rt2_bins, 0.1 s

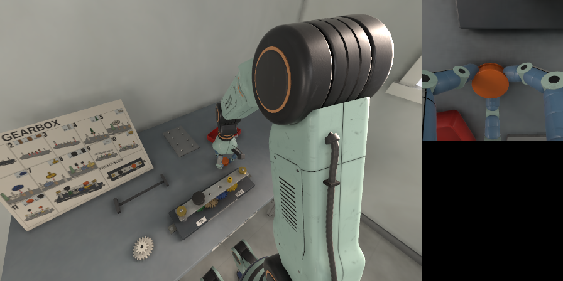R 368 -147 17, 0 1 -100, 51 86 1, 31, tips 0 -27 144, 19 11 142, -19 11 142. Base. Camera 46 161 569, 58 -43 -69, -60 -80 0

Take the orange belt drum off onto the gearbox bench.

0 127 131 138 128 128 128 149 128 126 128 129 129 128 126 129 129 128 128 128
